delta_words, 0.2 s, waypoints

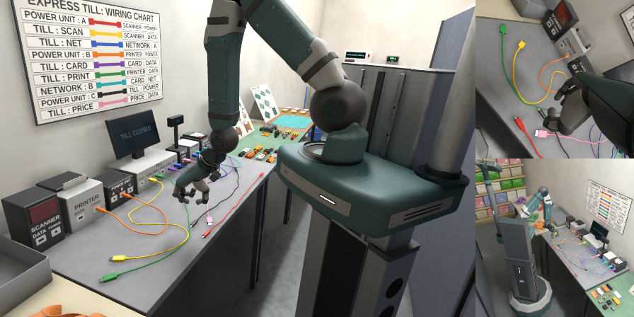R -109 443 760, 13 98 12, -97 11 22, 10, tips 17 29 107, 18 65 107, 6 43 74. Base. Camera 1343, 2 36 93, 100 -5 0

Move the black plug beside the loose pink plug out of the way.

R right 11 down 21 away 24 tipaway 1 cw 5 tipleft 2 open 1t500500500i500500500m501500500 B500500500
